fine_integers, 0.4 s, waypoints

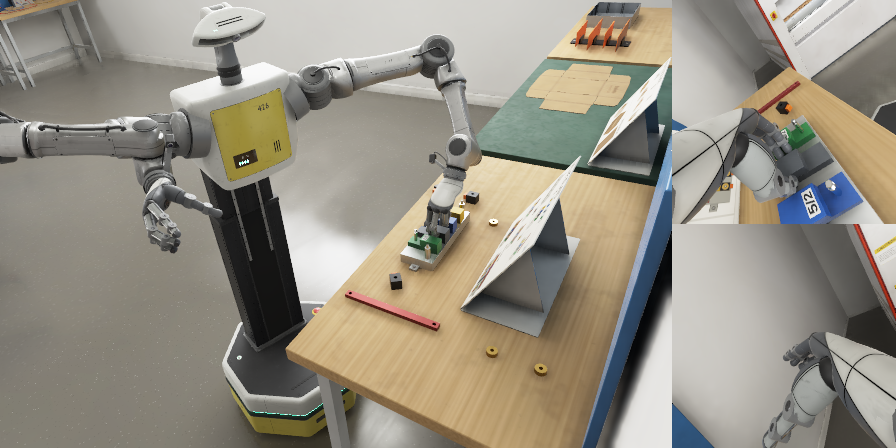R 529 -324 434, 85 42 -31, 48 -86 17, 104, tips 9 -10 133, 25 112 135, 7 113 135, -11 113 131. L 506 337 71, -1 -3 -100, -34 94 -3, 33, tips 14 -25 134, 25 -74 135, 8 -73 135, -11 -47 60. Base. Camera 1334 -508 935, -70 43 -57, 58 81 -11
52917,-32350,43425,-22955,-7578,-17442,10370,876,-997,13307,2490,11224,13492,653,11267,13535,-1139,11307,13135,50561,33677,7056,5477,-30794,457,3308,1433,-2452,13367,2542,-7419,13538,770,-7340,13538,-1116,-4711,6031,0,0,0

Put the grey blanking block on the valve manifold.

52987,-32328,43370,-22949,-7575,-17451,10370,877,-993,13308,2491,11221,13493,654,11266,13535,-1140,11305,13136,50561,33677,8456,5460,-30785,390,3531,1425,-2512,13379,2541,-7535,13537,850,-7867,13542,-1115,-4652,6019,13,-37,-1
